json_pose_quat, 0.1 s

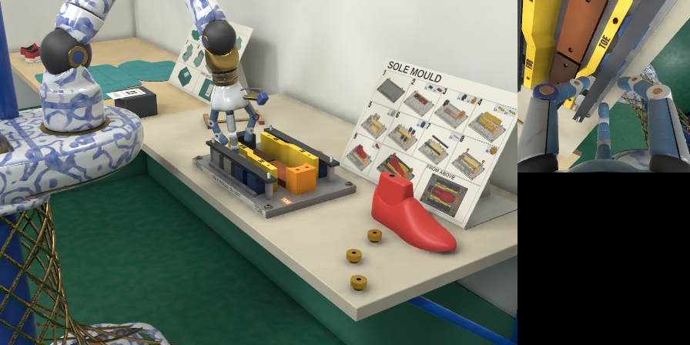R 375 -206 940, 15 2 -99, -99 2 -15, 46, tips 0 -31 147, 26 16 146, -27 15 146. Base. Camera -334 -1479 1487, 48 78 -40, 85 -52 -1
{"arm": {"position": [0.375, -0.206, 0.940], "rotation": [0.059, -0.700, 0.710, -0.044], "gripper": 0.046, "thumb": [0.000, -0.031, 0.147], "index": [0.026, 0.016, 0.146], "middle": [-0.027, 0.015, 0.146]}, "base": [0.000, 0.000, 0.000]}

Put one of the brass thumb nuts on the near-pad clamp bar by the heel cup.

{"arm": {"position": [0.375, -0.206, 0.943], "rotation": [0.058, -0.700, 0.711, -0.044], "index": [0.026, 0.015, 0.146], "middle": [-0.026, 0.016, 0.146]}}
